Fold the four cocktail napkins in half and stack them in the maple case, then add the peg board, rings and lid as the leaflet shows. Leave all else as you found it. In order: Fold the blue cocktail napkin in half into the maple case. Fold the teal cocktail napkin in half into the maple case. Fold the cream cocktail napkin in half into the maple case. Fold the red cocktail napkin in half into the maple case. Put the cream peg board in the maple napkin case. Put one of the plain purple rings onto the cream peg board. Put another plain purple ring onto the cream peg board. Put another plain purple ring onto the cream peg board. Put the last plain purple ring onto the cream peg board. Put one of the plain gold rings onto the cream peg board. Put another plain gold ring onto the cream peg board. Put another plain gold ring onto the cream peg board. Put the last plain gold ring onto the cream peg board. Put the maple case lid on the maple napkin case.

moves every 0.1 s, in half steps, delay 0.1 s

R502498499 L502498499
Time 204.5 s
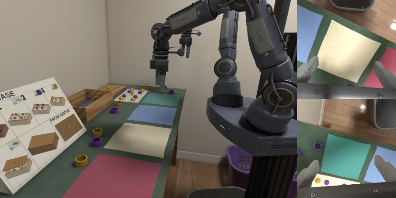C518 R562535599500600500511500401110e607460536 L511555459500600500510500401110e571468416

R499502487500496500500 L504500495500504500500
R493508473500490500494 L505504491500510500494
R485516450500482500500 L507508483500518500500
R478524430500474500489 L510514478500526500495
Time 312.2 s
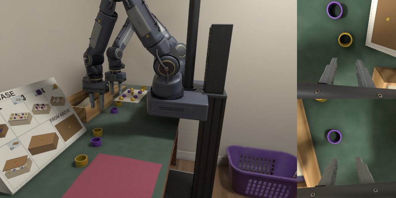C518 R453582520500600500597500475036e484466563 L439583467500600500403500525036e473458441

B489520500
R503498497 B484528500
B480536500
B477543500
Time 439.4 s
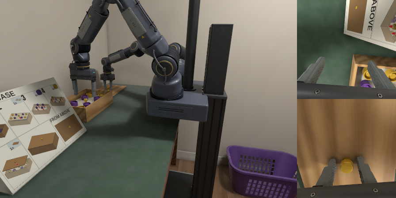C518 R414610646501600500597499477035e479523612 L421571478500600500403500523085e468459444

hold
R502498499500500500494
hold
hold
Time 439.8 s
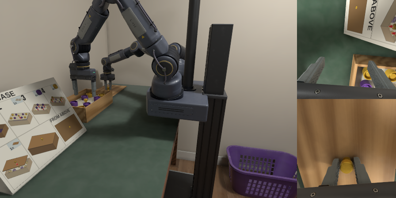C518 R414610646501600500597499477028e479523612 L421571478500600500403500523085e468459444

hold
R502498499500500500494
hold
hold
hold
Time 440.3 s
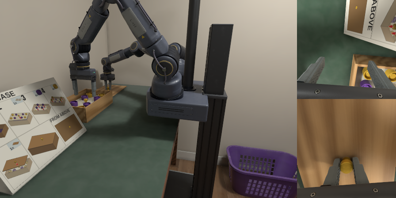C518 R414610646501600500597499477024e479524612 L421571478500600500403500523085e468459444

R502498499502500501490
R502498499502500501490
R502498499499500502490
hold
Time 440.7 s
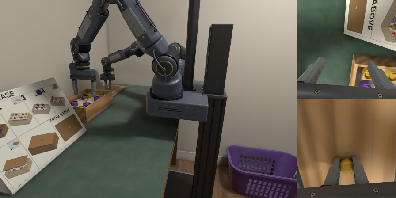C518 R414610646501600501597499477023e479523612 L421571479500600500403500523085e468459444

hold
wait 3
R502486499
R503472497
R505448497
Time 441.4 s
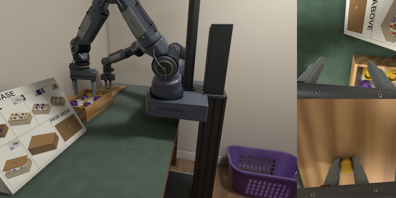C518 R415610646500600500597500478023e480523613 L421571479500600500403500523085e468459444

R506434493
R508426492
R510428486
R511430482
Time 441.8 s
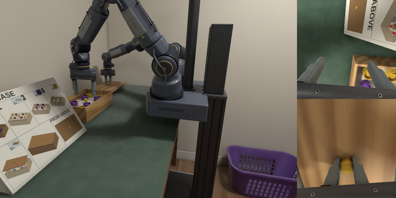C518 R415599645500600500597500477023e482512614 L421571479500600500403500523085e468459444

R512436478
R511444470
R507456460
R502468449
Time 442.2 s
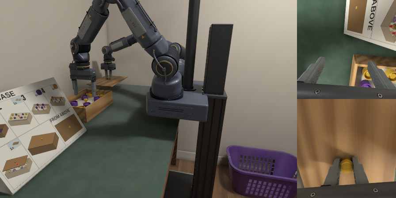C518 R417587641500600500597500477023e486500614 L421571479500600500403500523085e468459444

R498478439
R498484433e502474486
R496484432
R496484432
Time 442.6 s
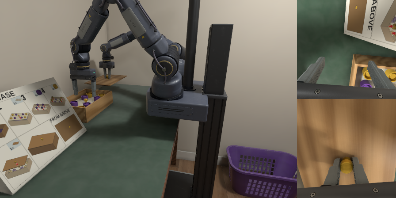C518 R417583630500600500597500477023e487492611 L421571478500600500403500523085e468459444

R496484432
R496486432
R494490432
R492492431
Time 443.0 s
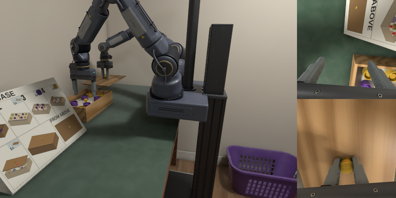C518 R416581617500600500597500477023e486488607 L421571478500600500403500523085e468459444

R489494435
R489494435
R489496435
R489496435
